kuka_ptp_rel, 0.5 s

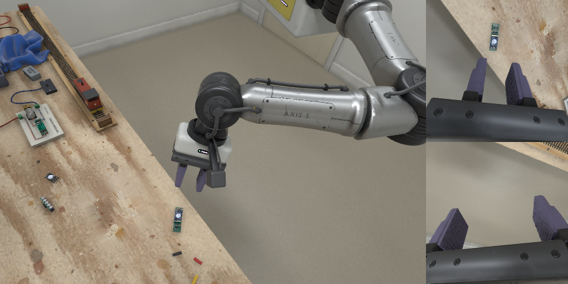R joints 114 10 -110 64 -61 85 5, 620 -31 256, 0 4 -100, 70 -71 -2, 94. L joints 85 74 -87 100 71 -77 95, 532 499 112, 31 17 -94, 88 -43 21, 30. Torso joints 457. Camera 645 783 588, -30 -57 -76, -93 37 9

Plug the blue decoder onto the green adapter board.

R: PTP_REL {A1 0.00, A2 0.02, A3 0.00, A4 0.05, A5 0.00, A6 -0.01, A7 0.03}
L: PTP_REL {A1 0.53, A2 2.74, A3 0.97, A4 6.44, A5 -2.30, A6 -1.25, A7 3.55}
